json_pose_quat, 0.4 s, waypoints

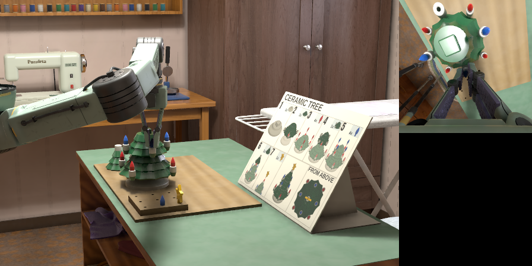R 652 54 152, 0 0 -100, 89 -46 0, 10. Base. Camera 61 -1482 535, 42 88 -22, 90 -43 0
{"arm": {"position": [0.652, 0.054, 0.152], "rotation": [0.001, -0.856, -0.517, -0.002], "gripper": 0.010}, "base": [0.000, 0.000, 0.000]}

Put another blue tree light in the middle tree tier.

{"arm": {"position": [0.652, 0.055, 0.152], "rotation": [0.000, -0.856, -0.518, -0.002], "gripper": 0.025}}
